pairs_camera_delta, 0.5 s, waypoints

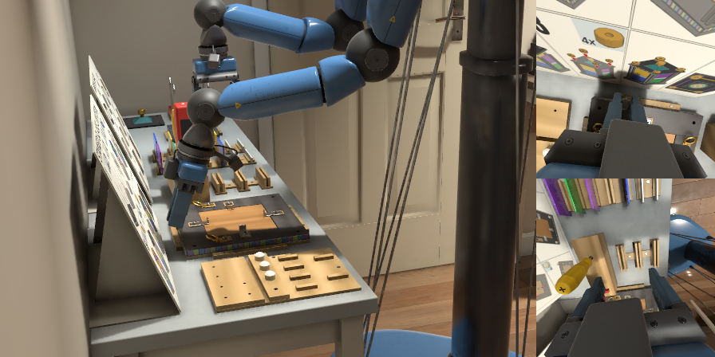R -118 -158 1702, 5 94 32, 96 -13 24, 76. L -178 77 1407, -29 93 23, -23 -31 92, 17. Base. Camera 585, -5 -94 -33

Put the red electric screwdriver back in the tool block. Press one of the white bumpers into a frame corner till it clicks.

R: position x=+0 y=+0 z=+0 | L: position x=+32 y=+13 z=-32 rotation rx=+0.0 ry=+0.0 rz=+0.1 grip=-8 | base forward=+0 left=+0 turn_left=+0.0
